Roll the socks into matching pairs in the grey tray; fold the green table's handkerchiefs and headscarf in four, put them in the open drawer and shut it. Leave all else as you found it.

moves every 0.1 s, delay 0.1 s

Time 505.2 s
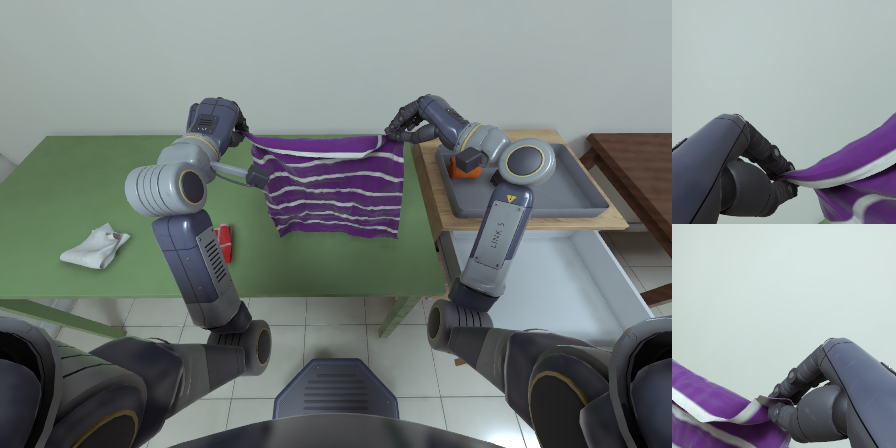C555 R529584364437567539475435571000t517543624i522551626m507549627r487547622l472549609e557626278 L452584363498574567491567426000t513457624i522453625m507450627r487453622l472451609e458629269 E500556

R500517520 L500518520
R500518520 L500517521
R500518521 L500518520
R500518521 L499519520
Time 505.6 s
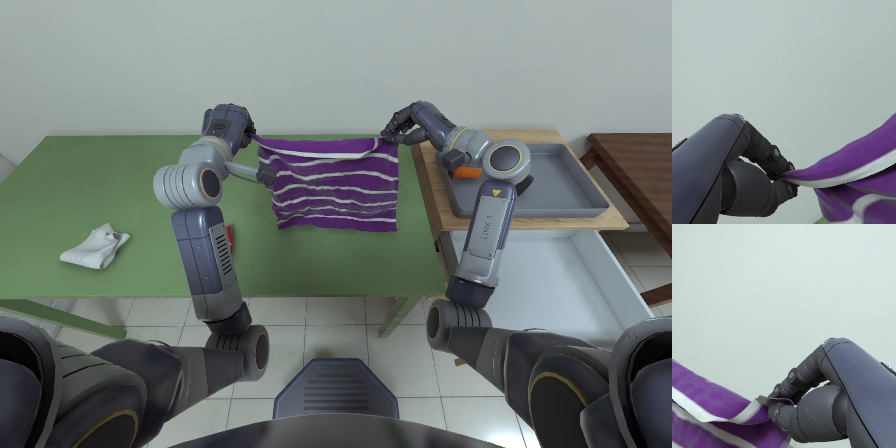C555 R529593373437567539475435572000t517543624i522551626m507549627r487547622l472549609e556626278 L452593372498574567491567426000t513457624i522453625m507450627r487453622l472451609e457629267 E500556

R500519520 L499520520
R500520520 L500519520
R500520520 L500519520
R500520520 L500520520
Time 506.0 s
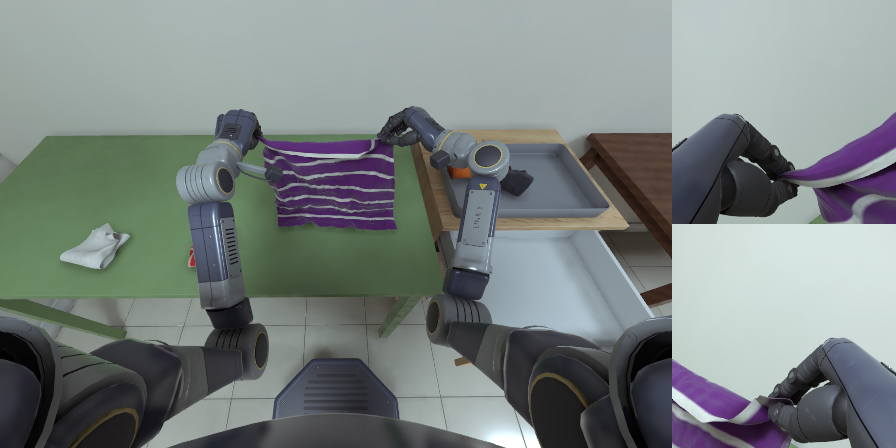C555 R529602383437567539475435572000t517543624i522551626m507549627r487547622l472549609e556625281 L452602382498574567491567426000t513457624i522453625m507450627r487453622l472451609e457629268 E500556

R499520519 L500520520
R500520518 L499520518
R500519517 L499520516
R500519516 L500519516
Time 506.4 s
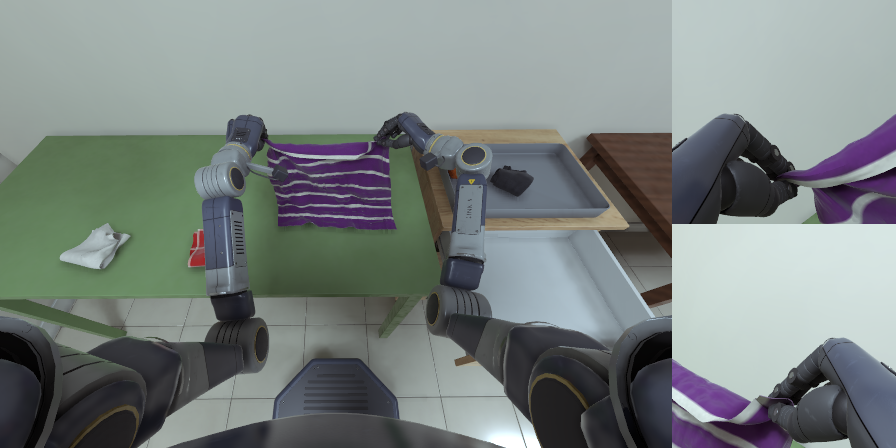C555 R529611392437567539475435571000t517543624i522551626m507549627r487547622l472549609e556623284 L452611391498574567491567426000t513457624i522453625m507450627r487453622l472451609e457628270 E500556

R500519515 L500518515
R500518513 L500518513
R500517512 L500518512
R500517511 L500516512
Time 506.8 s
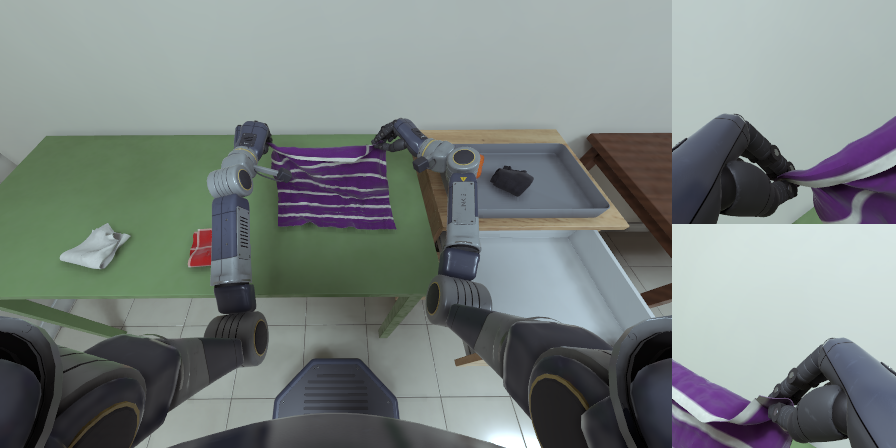C555 R528620399437567539475435571000t517543624i522551626m507549627r487547622l472549609e556620288 L452620398498574567490567426000t513457624i522453625m507450627r487453622l472451609e456627272 E500556

R500515510 L499515511
R500514509 L500514509
R500511508 L500512507
R500506503 L500506503
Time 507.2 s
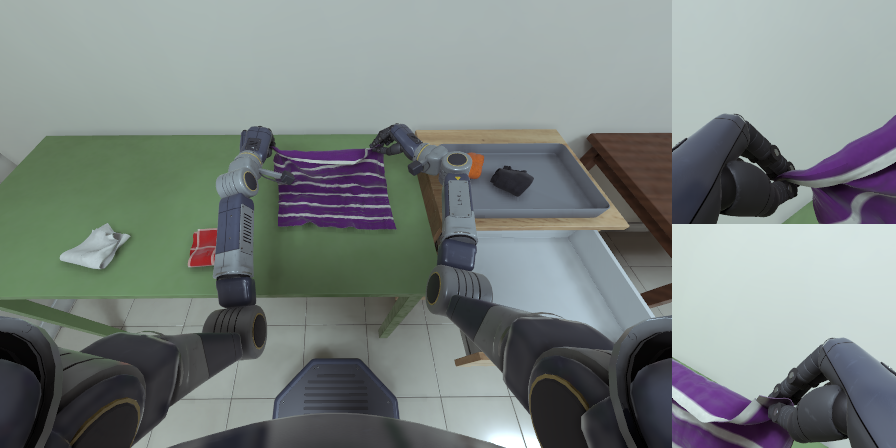C555 R528627405437567539475435571000t517543624i522551626m507549627r487547622l472549609e556617292 L452627403498574567491567426000t513457624i522453625m507450627r487453622l472451609e456626275 E500556

R500501500
L500499498
hold
hold
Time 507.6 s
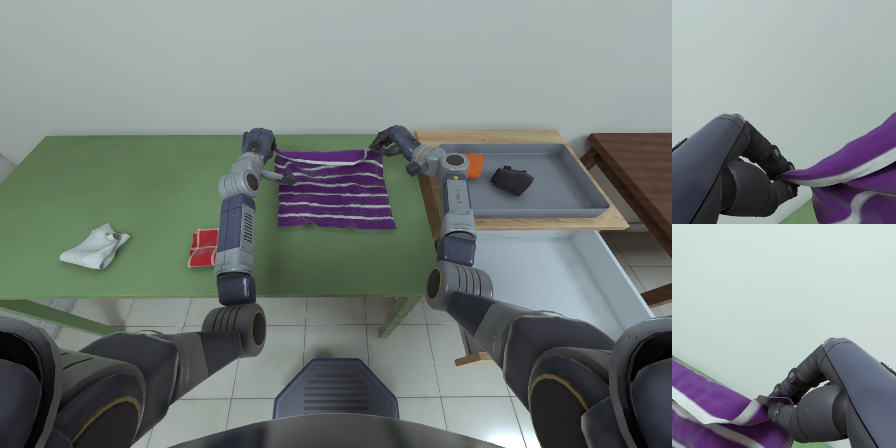C555 R528629406437567540475434571000t517543624i522551626m507549627r487547622l472549609e556617293 L452629405498574567491567426000t513457624i522453625m507450627r487453622l472451609e455626275 E500556

hold
hold
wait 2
R500506502501501500500 L500505502501501499500
R500512505502501499500 L500512505501501498500
